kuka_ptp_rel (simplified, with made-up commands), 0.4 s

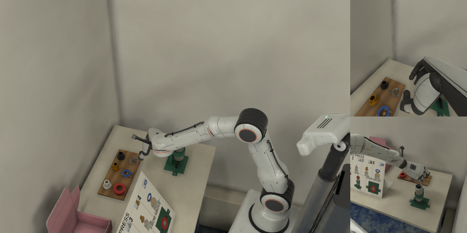R joints -6 20 112 -77 42 131, 706 -41 119, 42 11 -90, 26 -97 0, 24, tips 24 35 154, 24 98 156, 9 62 106, -14 57 94, -30 55 85. Torso joints 503. Base. Camera 24 1007 1593, 31 -63 -71, -88 -47 3

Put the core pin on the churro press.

PTP_REL {A1 -0.03, A2 3.64, A3 -1.95, A4 -1.90, A5 -0.73, A6 2.85}
